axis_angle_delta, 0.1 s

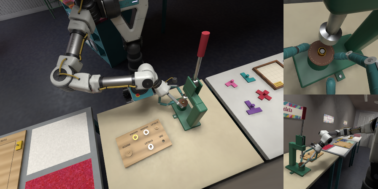R 539 126 66, 43 53 -73, 70 -71 -10, 45, tips 0 -57 199, 12 7 200, -14 8 146. Camera 828 -137 765, -53 9 -84, 30 95 -8

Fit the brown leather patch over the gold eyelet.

position: 0.0 0.0 0.0; rotation: -0.67 0.69 -0.28 0.2; gripper: 4.3; thumb: 0.0 0.1 0.0; index: -0.1 -0.2 0.0; middle: 0.0 0.0 -0.1
